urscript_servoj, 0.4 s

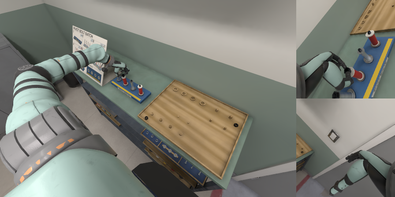R joints 103 99 -51 105 140 -117 75, 405 -351 507, 0 0 -100, 100 0 0, 81, tips 13 -10 103, 18 89 104, 3 90 105. L joints 5 84 -11 78 125 -56 -28, 429 570 96, -1 1 -100, -93 36 1, 6, tips 15 -26 90, 15 -51 91, 5 -38 53. Torso joints 279. Base. Head 40 47. Camera 98 52 581, 45 44 -77, 64 -76 -6
servoj([1.8049, 1.7265, -0.8867, 1.8373, 2.4392, -2.0467, 1.3047]) # right
rq_move(0) # right
set_thumb([0.013, -0.010, 0.103]) # right
set_index([0.018, 0.089, 0.104]) # right
set_middle([0.003, 0.090, 0.105]) # right
servoj([0.0875, 1.4631, -0.1899, 1.3531, 2.1892, -0.9834, -0.4844]) # left
rq_move(236) # left
set_thumb([0.015, -0.026, 0.090]) # left
set_index([0.015, -0.051, 0.091]) # left
set_middle([0.005, -0.038, 0.053]) # left
set_torso([0.279])
set_base([0.000, 0.000, 0.0000])
set_head([0.7014, 0.8192])

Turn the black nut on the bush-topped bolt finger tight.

servoj([1.8064, 1.7290, -0.8861, 1.8403, 2.4413, -2.0480, 1.3065]) # right
servoj([0.3566, 1.3109, -0.2133, 1.0357, 2.4361, -1.5746, -0.9125]) # left
rq_move(255) # left
set_thumb([0.015, -0.031, 0.088]) # left
set_index([0.016, -0.045, 0.088]) # left
set_middle([0.005, -0.037, 0.054]) # left
set_base([0.000, 0.000, 0.0002])
